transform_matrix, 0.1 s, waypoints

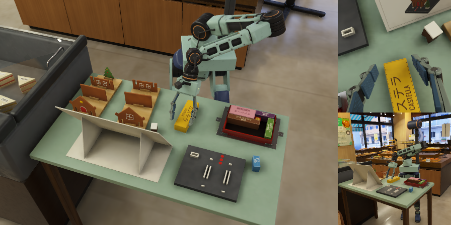R 448 -134 69, 43 -20 -88, -42 -91 0, 77. Base. Camera 1454 -210 1180, -68 1 -73, 3 100 -1
matrix: 0.798 -0.425 0.427 0.448 -0.376 -0.905 -0.197 -0.134 0.471 -0.004 -0.882 0.069; gripper: 0.077
base: 0.000 0.000 0.000

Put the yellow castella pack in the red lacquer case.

matrix: 0.798 -0.426 0.427 0.448 -0.377 -0.905 -0.199 -0.134 0.471 -0.002 -0.882 0.058
